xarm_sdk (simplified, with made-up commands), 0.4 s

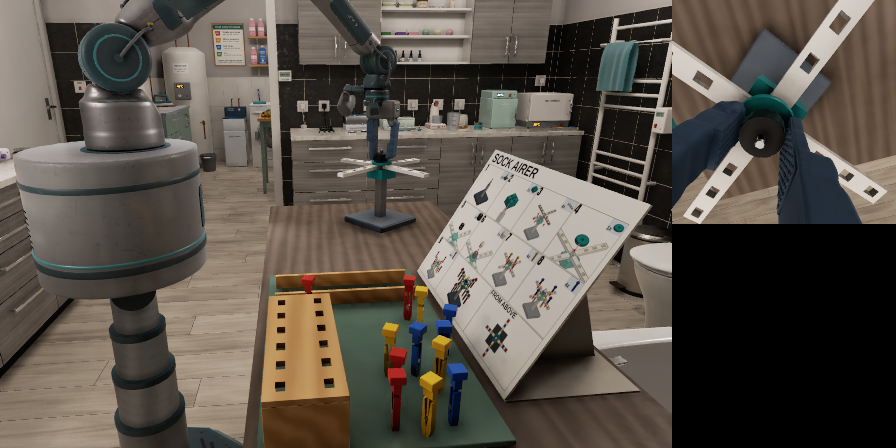R 667 35 197, -1 0 -100, -57 82 0, 34. Base. Camera -20 -1060 413, 43 85 -31, 89 -46 -1
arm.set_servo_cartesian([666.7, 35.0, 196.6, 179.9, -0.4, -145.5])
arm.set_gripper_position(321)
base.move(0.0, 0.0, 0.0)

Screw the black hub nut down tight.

arm.set_servo_cartesian([681.1, 38.0, 197.1, 179.7, 0.3, -196.5])
arm.set_gripper_position(0)
